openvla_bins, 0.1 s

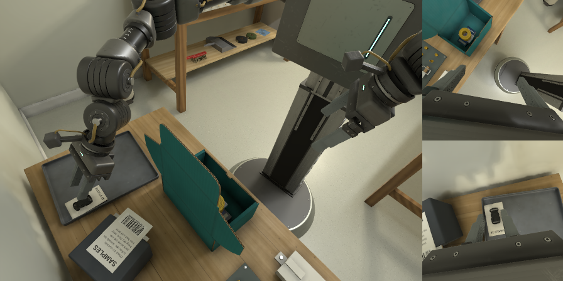R -316 114 587, -49 79 36, -65 -61 45, 35. L 236 -29 511, -45 45 77, 44 -64 63, 110. Base. Camera 1468, 8 -65 -75

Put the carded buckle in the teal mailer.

126 135 134 128 128 128 85 128 128 128 128 128 128 255 128 128 128
